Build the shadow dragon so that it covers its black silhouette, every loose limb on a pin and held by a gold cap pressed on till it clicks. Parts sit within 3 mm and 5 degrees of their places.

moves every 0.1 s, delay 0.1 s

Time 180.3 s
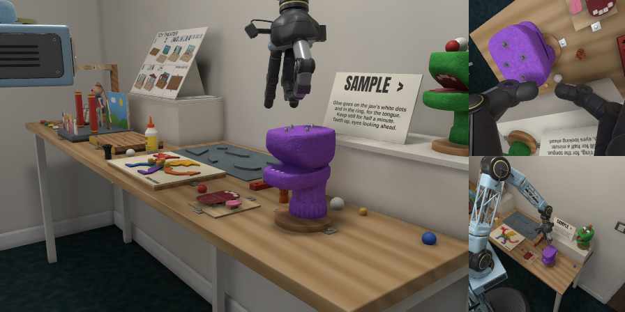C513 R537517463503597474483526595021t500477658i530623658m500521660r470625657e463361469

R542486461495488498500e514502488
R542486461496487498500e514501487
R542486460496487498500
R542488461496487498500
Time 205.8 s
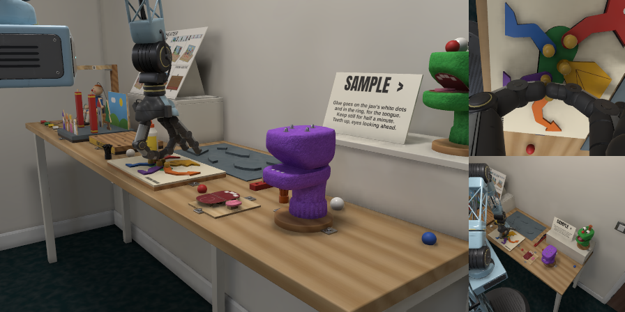C513 R448566545502600502572497570000t500487658i530615664m500507660r470616665e434386514

R500513500
R500516499
R500518499
R500518499
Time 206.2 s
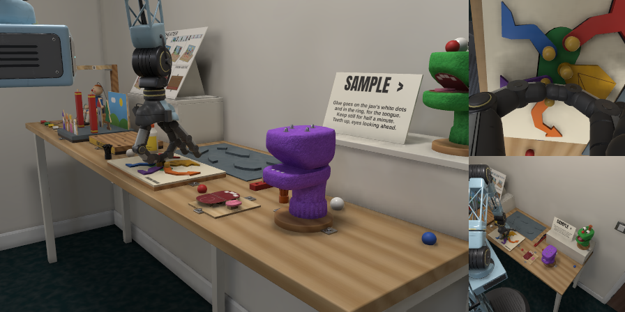C513 R448569545502600503572497570000t500488655i530615664m500507657r470616665e435388515

R500515499
R500504499
R501493499
R502490498
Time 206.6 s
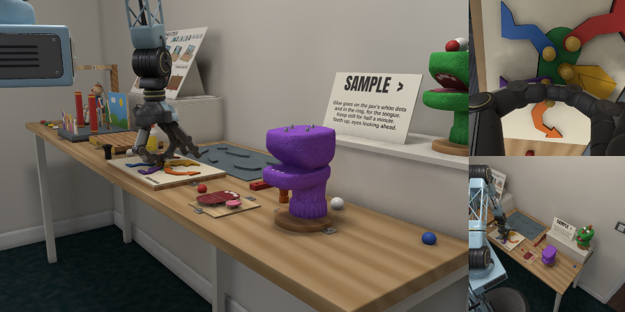C513 R448569545502600502572497570000t500488656i530615664m500507658r470616665e435387514

R504489497
R509493495
R513497492
R513500492
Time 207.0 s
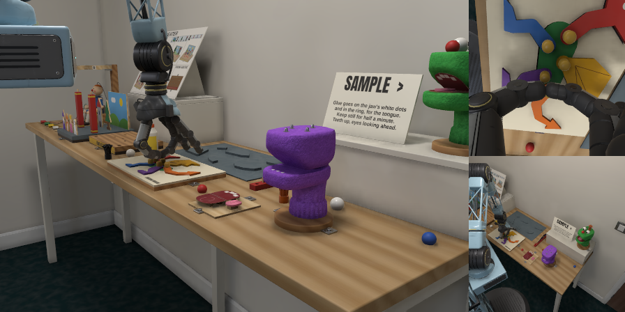C513 R451565543502600502572497570000t500487658i530615664m500507660r470616665e437385512

R510501494
R506502496
hold
hold
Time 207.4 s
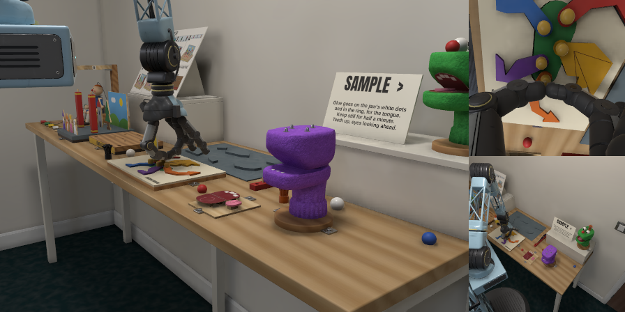C513 R454566541502600502572497570000t500487658i530615664m500507660r470616665e440385511

hold
R500504500
R500509500
R500512500
R500513501
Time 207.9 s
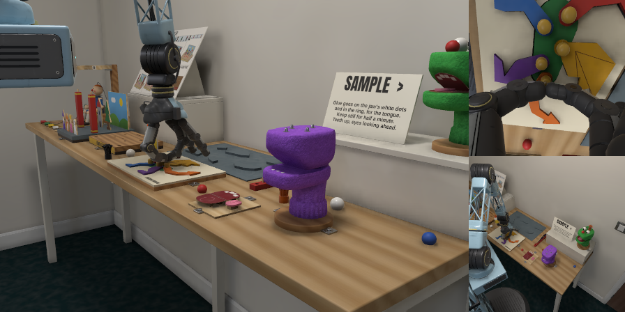C513 R454568541502600502572497570000t500487657i530615664m500507660r470616665e440387513

R501516501
R500519501
R500518501
R500515501
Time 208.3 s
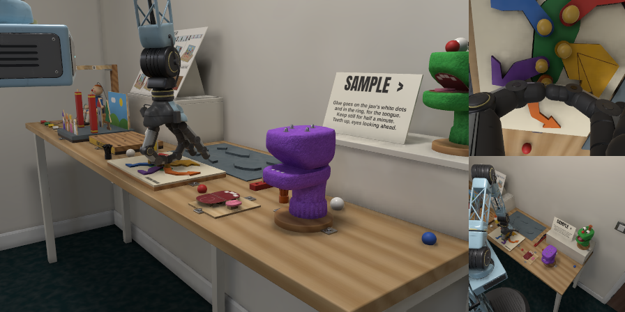C513 R454569541502600503572496570000t500487654i530615664m500507656r470616665e441388514

R500505501
R500493501
R500488500
R500486500
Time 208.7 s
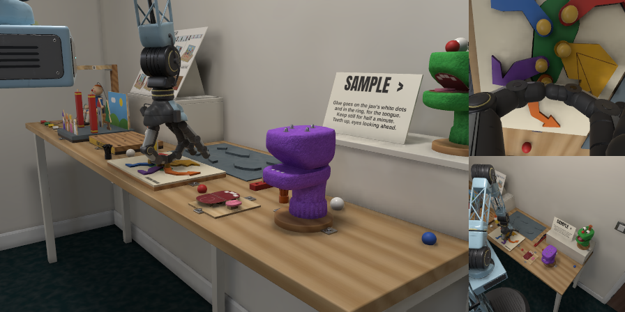C513 R454567541502600502572497570000t500487657i530615664m500507660r470616665e440386512

R500490500
hold
hold
R500494499
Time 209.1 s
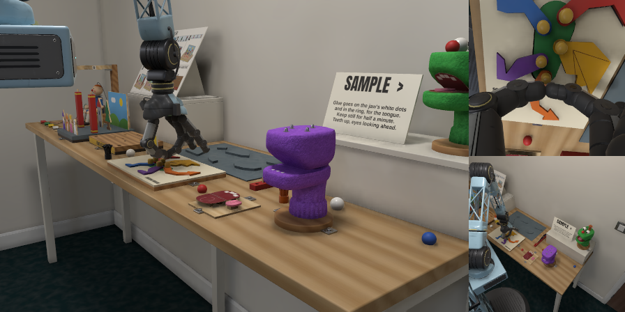C513 R454564541502600502572497570000t500487658i530615664m500507660r470616665e439384510

R499487501m500498499
R494479507t500495501i500502499m500506502r500502498
R486474515t500483506i500507495m500521507r500506495
R476471527t500478508i500509493m500531508r500509493
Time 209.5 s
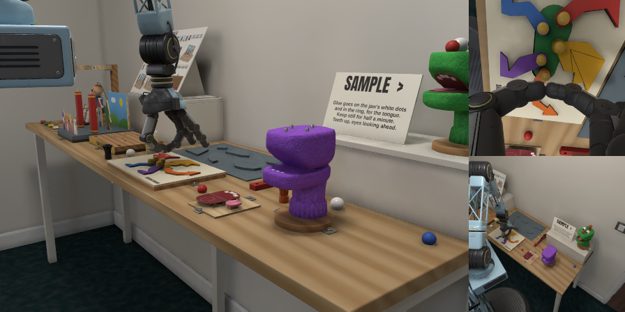C513 R452558543502600502572497570001t500486658i530617663m500509661r470616664e434378507

R467471536499500501500t500476507m500528507
R463474541498500501500m500517503
R465478540498500501500t500490501
R472484531t500495500
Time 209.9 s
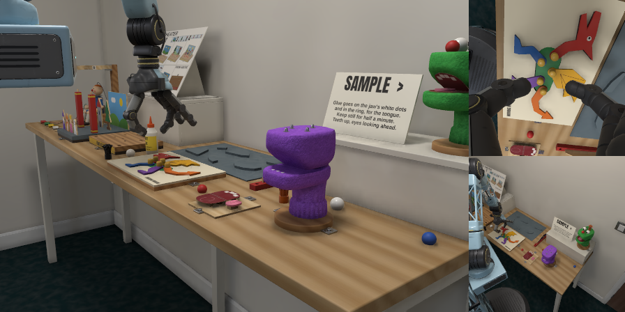C513 R438546558501600501572499570054t500462666i530624657m500539669r470624657e420374506

R481490521500499501500
R491496510
hold
Rt500499500
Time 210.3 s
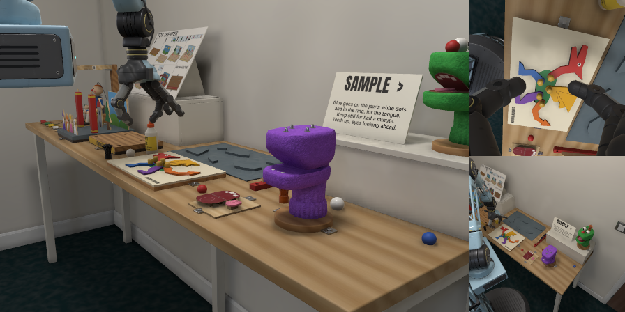C513 R431542566500600500571500570059t500459666i530624657m500540669r470625657e417375507

hold
hold
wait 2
R500499500
hold
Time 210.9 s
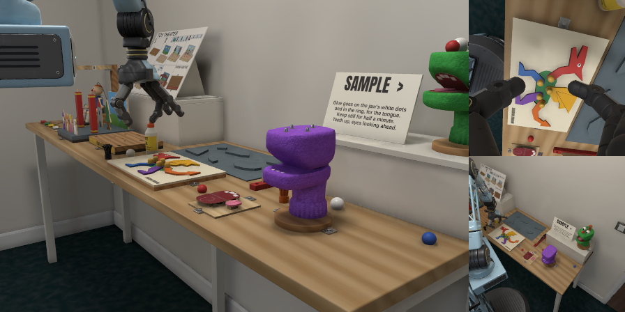C513 R431542566500600500571500570060t500458667i530624657m500540669r470625657e417374507

hold
hold
hold
hold
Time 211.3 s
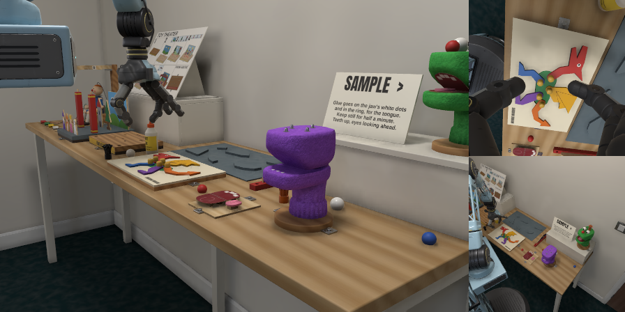C513 R431542566500600500571500570060t500458667i530624657m500540669r470625657e417374507

hold
hold
hold
hold
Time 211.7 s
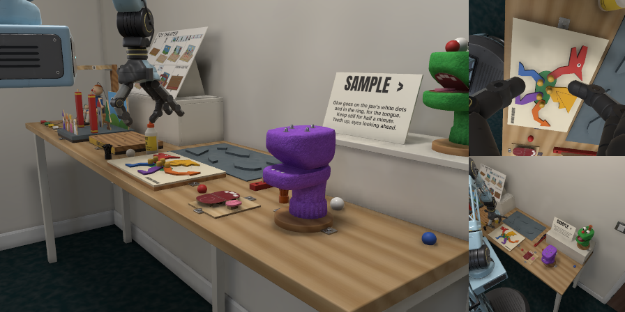C513 R431542566500600500571500570060t500458667i530624657m500540669r470625657e417374507

done
